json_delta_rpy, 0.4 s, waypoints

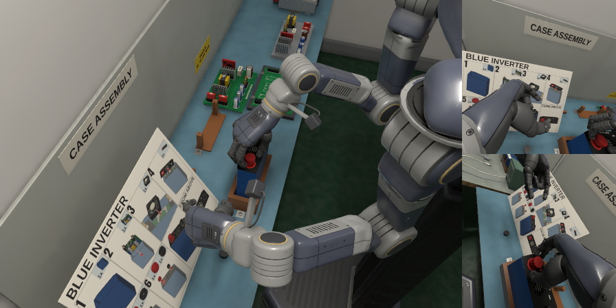R 360 51 200, 1 0 -100, 71 71 0, 32, tips 14 23 124, 23 70 125, 6 71 125, -10 40 66, -21 39 60. L 406 234 251, 20 -74 -65, -96 -27 0, 32, tips 15 -14 124, 15 -79 126, 6 -44 74, -10 -40 66, -22 -39 60. Base. Camera 253 622 950, 16 -59 -79, -96 -29 2

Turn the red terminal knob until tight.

{"right": {"position": {"x": 1.5, "y": 0.9, "z": -0.2}, "rotation": {"roll": 0.1, "pitch": 0.2, "yaw": 48.0}, "thumb": {"thumb_x": 0.2, "thumb_y": 0.5, "thumb_z": 0.0}, "index": {"index_x": 0.1, "index_y": 0.1, "index_z": 0.0}, "middle": {"middle_x": -0.5, "middle_y": 0.5, "middle_z": 0.0}, "ring": {"ring_x": 0.0, "ring_y": 0.0, "ring_z": -0.1}, "little": {"little_x": 0.2, "little_y": -0.1, "little_z": 0.1}}, "left": {"position": {"x": 0.1, "y": 0.4, "z": -0.2}, "grip": 0.34, "thumb": {"thumb_x": 0.1, "thumb_y": 0.2, "thumb_z": 0.0}, "index": {"index_x": 0.0, "index_y": -0.1, "index_z": 0.0}, "middle": {"middle_x": -0.2, "middle_y": 0.8, "middle_z": -0.6}, "ring": {"ring_x": -0.3, "ring_y": -0.3, "ring_z": -0.1}, "little": {"little_x": 0.1, "little_y": -0.3, "little_z": -0.3}}, "base": {"forward": 0.1, "left": -0.1, "turn_left": 0.0}}
